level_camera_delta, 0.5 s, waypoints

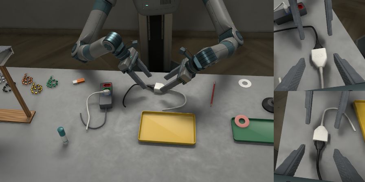R -11 927 966, 56 81 -18, -29 0 -96, 75. L 79 926 939, -64 74 20, 29 0 96, 75. Camera 979, -5 72 69, 100 6 0

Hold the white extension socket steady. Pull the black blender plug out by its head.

R524532494500500500500 L474530508500500501500
